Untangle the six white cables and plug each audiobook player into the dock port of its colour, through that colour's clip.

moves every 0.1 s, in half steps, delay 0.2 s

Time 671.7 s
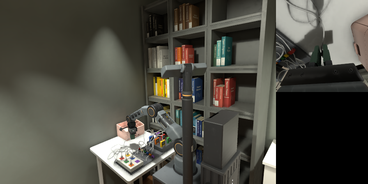C510 R474671594500600500488500599010e524589534

R511516505500602500500
R515524492502598501500
R517528483502588501500
R520536476500556500500
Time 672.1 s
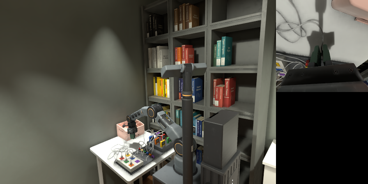C510 R475673595500600500550500587010e524590535

R523540475
R518528480500504500500
R510514489
hold
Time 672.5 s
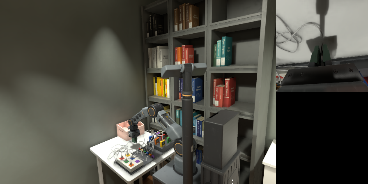C510 R479680591500600500576500565010e525588534

hold
hold
R511502485515500511500
R523504469528500524500
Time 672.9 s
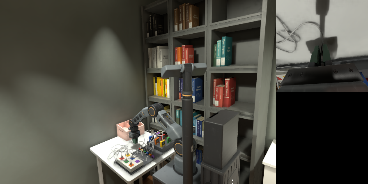C510 R480681590500600500576500565010e526587533

R531502457536500532500
R527502460535500529500
R517502477522500519500
R507500490
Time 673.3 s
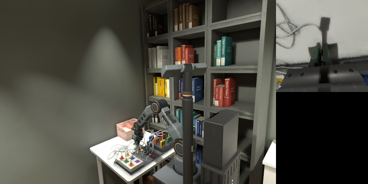C510 R484682584483597519576500565010e531578527

R500500500502500501500
hold
hold
hold
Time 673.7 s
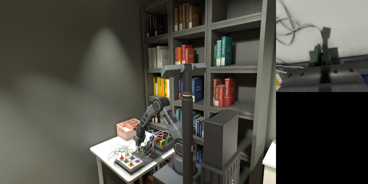C510 R486682582478594526576500565010e534574523

R500500500500500500508
hold
hold
hold
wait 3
